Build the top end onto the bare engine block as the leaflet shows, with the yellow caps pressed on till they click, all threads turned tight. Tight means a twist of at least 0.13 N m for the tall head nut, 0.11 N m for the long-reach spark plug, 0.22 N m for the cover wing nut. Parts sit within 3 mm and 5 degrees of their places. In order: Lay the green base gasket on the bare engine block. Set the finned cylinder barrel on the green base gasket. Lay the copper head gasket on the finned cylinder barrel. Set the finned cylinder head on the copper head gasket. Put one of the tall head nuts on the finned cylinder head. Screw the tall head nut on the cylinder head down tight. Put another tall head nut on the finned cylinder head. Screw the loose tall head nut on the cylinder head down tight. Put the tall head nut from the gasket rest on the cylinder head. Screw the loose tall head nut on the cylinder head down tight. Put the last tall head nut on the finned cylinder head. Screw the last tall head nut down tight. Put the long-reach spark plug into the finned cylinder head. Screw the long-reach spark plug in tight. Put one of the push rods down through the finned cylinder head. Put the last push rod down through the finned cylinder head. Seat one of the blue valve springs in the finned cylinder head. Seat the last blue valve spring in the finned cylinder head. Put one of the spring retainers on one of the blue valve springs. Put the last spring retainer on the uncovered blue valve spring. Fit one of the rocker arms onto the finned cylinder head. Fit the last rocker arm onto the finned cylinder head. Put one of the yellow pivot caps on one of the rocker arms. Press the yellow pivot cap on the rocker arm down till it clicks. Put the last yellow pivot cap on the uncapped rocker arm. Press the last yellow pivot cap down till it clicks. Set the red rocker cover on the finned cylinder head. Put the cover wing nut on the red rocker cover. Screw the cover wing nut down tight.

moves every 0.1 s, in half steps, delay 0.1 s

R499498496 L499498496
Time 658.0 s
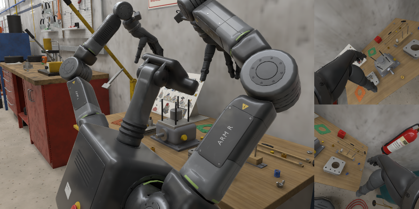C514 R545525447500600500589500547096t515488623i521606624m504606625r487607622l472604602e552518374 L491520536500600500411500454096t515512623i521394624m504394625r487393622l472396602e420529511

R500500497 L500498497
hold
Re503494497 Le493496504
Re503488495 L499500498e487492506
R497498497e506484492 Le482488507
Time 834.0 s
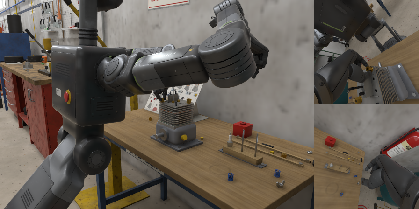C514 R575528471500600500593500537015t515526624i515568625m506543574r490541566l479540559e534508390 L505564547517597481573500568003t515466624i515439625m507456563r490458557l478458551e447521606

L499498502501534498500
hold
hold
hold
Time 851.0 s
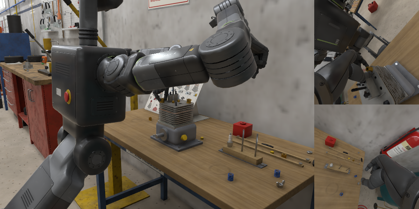C514 R575528471500600500593500537015t515526624i515568625m506543574r490541566l479540559e534508390 L505564547514597479584500554006t515467624i515437625m507455563r490457556l478458551e454522602

L494496498500374500500t501504500i500497500e397484548
L495498496498380499500
L498496493498388499500i500498500e420454523
L498496493497398498500t500503500i499500500m500501503r500501502l500501501
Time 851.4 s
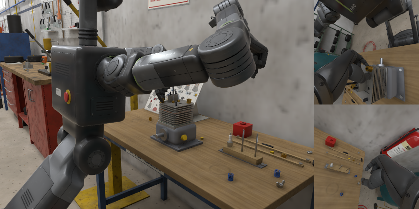C514 R575528471500600500593500537015t515526624i515568625m506543574r490541566l479540559e534508390 L505565547525597497517498598011t515470624i515433625m507455563r490457556l478458551e435520612

L499494494498412496500i500501500m500500506r500504504l500500503e459440502
L498498496498424499500i500501500m500500506r500501505l500501503
L500498497498426499500t500499500m499500508r500502509l501502507
L500498497498426499500t500495500i500505500
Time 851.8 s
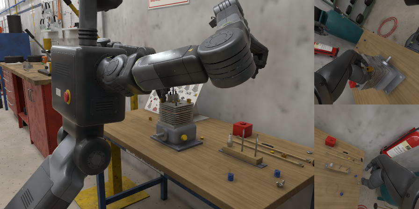C514 R575528471500600500593500537015t515526624i515568625m506543574r490541566l479540559e534508390 L505564547523597512455499589013t515473624i515433625m507456568r490459559l478459553e426509613

L500498497500428500500e522500497
L501498498500426500500t500496500i500505500m500500502e540536497
L503498500498434499500i500502499m500500501e543548500
L502498501500460497500t501493498i501507498m500500499r500499498l500500499
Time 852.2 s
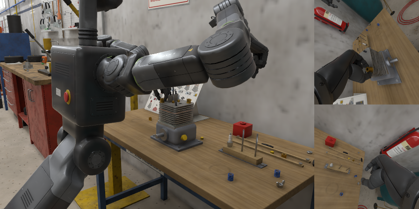C514 R575528471500600501593500537015t515526624i515568625m506543574r490541566l479540559e534508390 L505564547513597522417499556007t515469624i515438625m506456574r490460566l479461559e430508611

L499500502501498498500t501487496i502512496m500500497r500500497l500500497
L496502502500544500500t501484494i502514495l501500497
L495500504499572502500t501483494i502514495m500500497r500500497
L495500504499584502500m500500497r500500497l501499498
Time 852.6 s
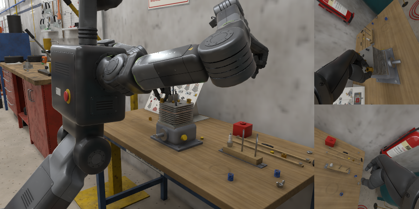C514 R575528471500600500593500537015t515526624i515568625m506543574r490541566l479540559e534507390 L505565547513597523415499552004t515467624i516440624m506456572r490460564l479461557e431511612

L495500504500584500500t501485495m500500497l500500498
L498500503498582499500m500500497r500500497l500500498e502550504
L496500505498586499500m500500497l500500498
L496500505500590500500m500500497r500500497l500499498
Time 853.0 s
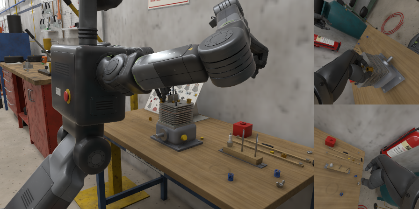C514 R575528471500600501593500537015t515526624i515568625m506543574r490541566l479540559e534508390 L505565547523597512457499590004t515467624i516440625m506456568r491460561l479460554e427517614

L498500506500596500500
L498500503500578500500i503516495m500500497r499499498l500499498
L498500503500542500500
L496500502501514498500
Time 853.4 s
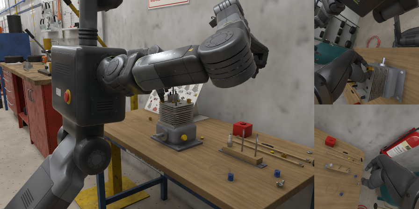C514 R575528471500600501593500537015t515526624i515568625m506543574r490541566l479540559e534508390 L505565547525597496516500599003t516466624i516440625m506456565r490460558l479459552e435525612

Lm500499499r500499499l500499499
hold
Lt499490497i502512496
L496498502t500497499i501504499l500501500
L496498502502492501500t500501500i500499500m500501501r500501501
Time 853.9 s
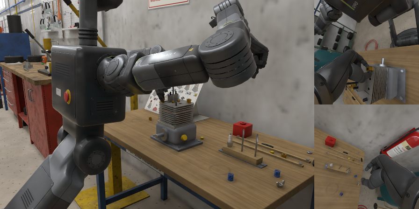C514 R575528471500600500593500537015t515526624i515568625m506543574r490541566l479540559e534508390 L505564547526596494522500598004t517466624i516440625m506455563r490459556l478458551e436526611

L497498500502456501500t500501500i500499500
L498498499502418501500t500502500i500499500
L497496498501406498500t500503500i500498500e448450513
L498496496500410497500i500498499
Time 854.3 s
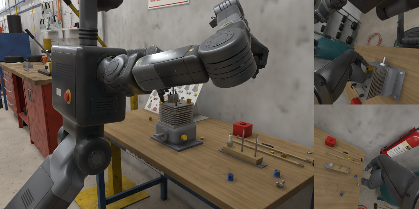C514 R575528471500600500593500537015t515526624i515568625m506543574r490541566l479540559e534508390 L505565547525597503493499600007t516468624i516437626m506456564r490460557l478459551e431524613

L500496497500416497500
L500498497498418499500
L501498498498420499500t500501500i500499500m500500504r500500503l501500501e522508494
L501498498498438499500t499502501i499499501m500500506r500501504l501501505e528532496
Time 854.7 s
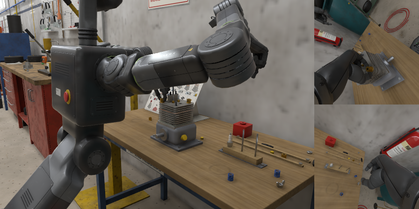C514 R575528471500600500593500537015t515526624i515568625m506543574r490541566l479540559e534508390 L505564547520597517437499578010t516470624i516435625m506456564r490460557l478459551e426514613

L500500500498464499500m500501507e522540497
L499500502t499496500i500503500m500500507r500500507l500501507
Lt499494500i500506500r500499505l500501505
Li500506500
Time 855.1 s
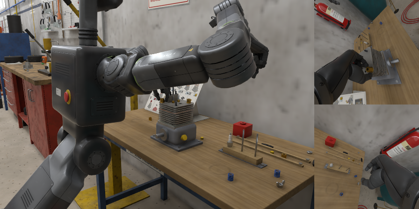C514 R575528471500600500593500537015t515526624i515568625m506543574r490541566l479540559e534508390 L505565547515597521418500557009t515470624i516435626m507457573r490461564l479461558e430520613

Lt500501500i500505500
Lt500501500i500504500
Lt502483494i503517494m500500499r500500499l500500499
Lt504466486i506531484m500500497r500500497l501500497
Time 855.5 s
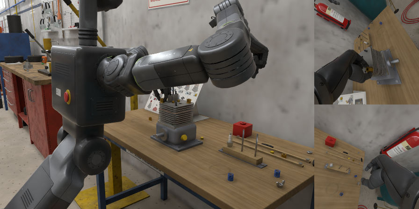C514 R575528471500600500593500537015t515526624i515568625m506543574r490541566l479540559e534508390 L505565547515597521418500557006t515469625i515440626m506456574r490460566l479461560e430520613

Lt506456476i509540473
Li509539474m500500497r500500497l501499497
Li509540474m500500497r500500497l501499497
Lm500500497
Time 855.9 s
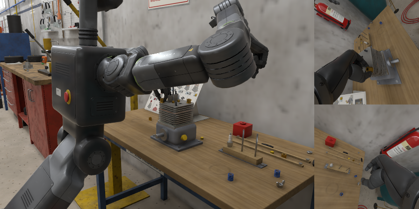C514 R575528471500600500593500537015t515526624i515568625m506543574r490541566l479540559e534508390 L505565547514597521418500557002t515466624i516441625m507456570r490460562l479460556e430520613

Lm500500497r500500497l500500498
hold
Lm500500497r500499497l500500498
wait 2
L499498502500510500500m500500497r499499498l500499499
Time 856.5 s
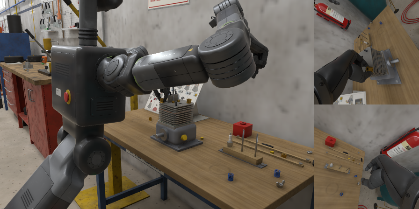C514 R575528471500600500593500537015t515526624i515568625m506543574r490541566l479540559e534508390 L505565547514597521418500557002t515466624i516441625m507456566r491459558l479460552e430520613

L499498502500520500500
L497498500500526500500
L497498500500526500500m500499499r500498499l500499499
L497498500500526500500
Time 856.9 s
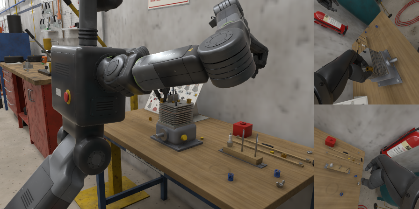C514 R575528471500600500593500537015t515526624i515568625m506543574r490541566l479540559e534508390 L505565547517597519426500568002t516466624i516441625m507456563r490458556l479459552e429521613

L497498500500526500500
L497498500500526500500
L497498500500528500500
L497498500500528500500
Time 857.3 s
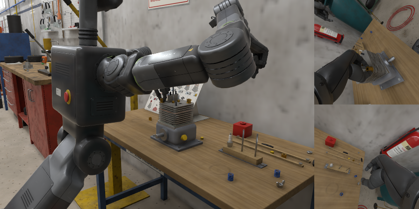C514 R575528471500600500593500537015t515526624i515568625m506543574r490541566l479540559e534508390 L505565547520597516440499580003t517465624i516440625m507455563r490457556l478458551e427522614

L497498500500526500500
L497498500500526500500
L497498500500526500500
L497498500498526499500t502460477
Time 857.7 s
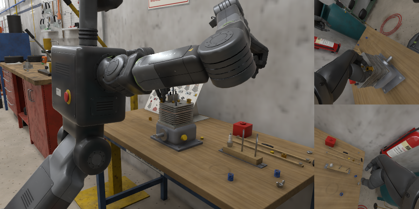C514 R575528471500600500593500537015t515526624i515568625m506543574r490541566l479540559e534508390 L505565547523597512456499590002t517465624i516440625m507455563r490457556l478458551e427523614

L497498500498526499500
L497498500500526500500
L497498500500524500500e510500497
L497498500500516500500
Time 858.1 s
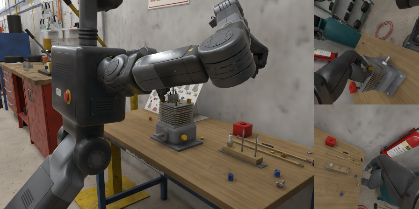C514 R575528471500600500593500537015t515526624i515568625m506543574r490541566l479540559e534508390 L505565547525597507472500596002t518465623i516440625m507455563r490457556l478458551e428525614

hold
hold
L496498499500510500500t501461478i509543473
L496498499500520500500
